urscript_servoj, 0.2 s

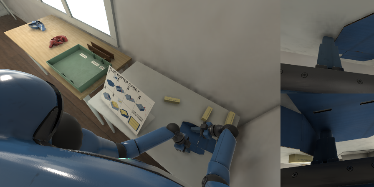R joints 13 13 71 38 -90 -100, 509 -176 20, 6 61 -79, -100 9 0, 0. L joints -40 5 81 34 -66 -63, 361 -170 18, -5 -62 -79, 100 -9 0, 0. Torso joints 726. Base. Camera 92 32 861, 52 24 -82, 43 -90 0
servoj([0.2302, 0.2222, 1.2454, 0.6575, -1.5722, -1.7452]) # right
rq_move(255) # right
servoj([-0.7008, 0.0957, 1.4050, 0.5874, -1.1502, -1.1051]) # left
rq_move(255) # left
set_torso([0.726])
set_base([0.000, 0.000, 0.0000])

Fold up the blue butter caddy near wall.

servoj([0.2283, 0.2269, 1.2290, 0.6539, -1.5623, -1.7480]) # right
rq_move(254) # right
servoj([-0.6898, 0.1136, 1.3797, 0.5895, -1.1493, -1.1178]) # left
rq_move(254) # left
